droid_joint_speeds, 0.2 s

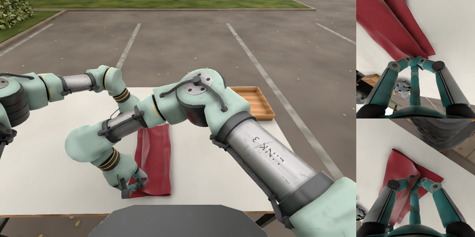R joints 93 -23 -112 83 134 -106 47, 339 128 864, 0 -35 -94, 0 94 -35, 0, tips 0 -7 148, 0 8 147, -8 1 149. L joints 90 30 -109 70 -84 70 102, 601 153 869, 0 -36 -93, -1 93 -36, 0, tips 0 8 148, 4 -2 145, -5 -6 149. Torso joints 360. Base. Head 0 45. Camera 108 3 1397, 70 0 -71, 0 -100 0

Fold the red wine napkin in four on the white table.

[-0.15, -0.05, 0.01, -0.14, -0.01, -0.16, 0.04, 0.94, 0.000, 0.000, 0.000, 0.000, 0.000, 0.000, 0.000, 0.000, 0.000, -0.04, 0.02, -0.10, 0.00, 0.12, -0.20, -0.02, 0.91, 0.000, 0.000, 0.000, 0.000, 0.000, 0.000, 0.000, 0.000, 0.000, -0.006, 0.000, 0.000, 0.00, 0.00, 0.00]
